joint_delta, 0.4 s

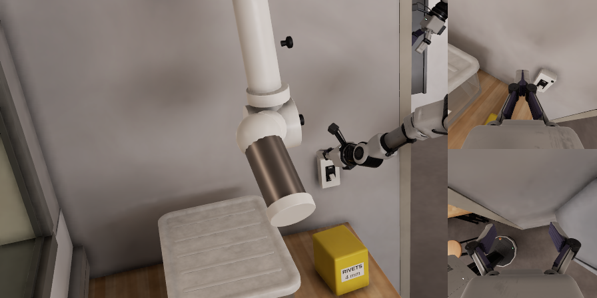R joints 170 9 81 22 -60 134, 590 -225 1520, 49 43 -76, 60 -80 -7, 96. L joints 154 28 105 113 -24 38, 697 322 1344, 87 -37 -32, -33 -93 17, 0. Torso joints 796. Camera -68 1770 2202, 56 -70 -44, -81 -57 -14

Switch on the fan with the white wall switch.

R501501501500500500500 L351462495479346391500
